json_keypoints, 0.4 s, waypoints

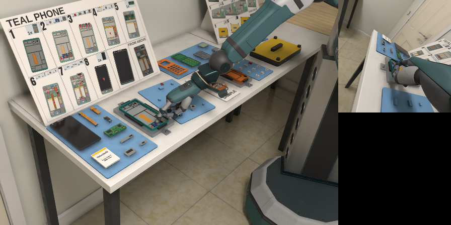R 452 -616 817, 8 -12 -99, 51 -85 14, 0, tips 33 78 94, 29 109 121, 5 40 64. Base. Camera 1373 -426 1507, -80 -18 -58, -27 96 7
{"arm": {"points": [442.6, -601.5, 935.3, 446.9, -607.5, 815.2, 457.1, -624.5, 818.0], "thumb": [32.6, 78.1, 94.5], "index": [29.4, 109.0, 121.4], "middle": [5.1, 40.3, 64.1]}, "base": [0.0, 0.0, 0.000]}

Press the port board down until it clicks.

{"arm": {"points": [444.3, -603.4, 949.7, 446.8, -607.5, 829.4, 457.1, -624.5, 831.8], "thumb": [32.6, 78.0, 94.5], "index": [28.8, 107.4, 122.6], "middle": [5.0, 39.4, 64.3]}, "base": [-0.1, 0.0, 0.000]}
